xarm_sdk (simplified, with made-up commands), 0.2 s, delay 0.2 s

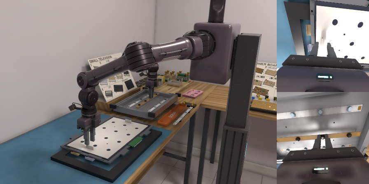R 501 -283 39, 0 0 -100, 0 -100 0, 14. L 452 466 42, 0 -1 -100, 0 -100 1, 29. Base. Camera -223 1308 604, 44 -85 -29, -88 -47 3
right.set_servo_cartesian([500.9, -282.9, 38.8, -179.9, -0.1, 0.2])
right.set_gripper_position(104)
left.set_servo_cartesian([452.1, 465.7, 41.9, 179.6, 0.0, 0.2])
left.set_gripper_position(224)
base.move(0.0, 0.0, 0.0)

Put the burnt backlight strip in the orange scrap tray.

right.set_servo_cartesian([437.4, -268.8, 65.3, -179.9, 0.0, 0.2])
right.set_gripper_position(0)
left.set_servo_cartesian([451.7, 465.8, 41.7, 179.7, 0.0, 0.2])
base.move(0.1, -0.1, 0.0)
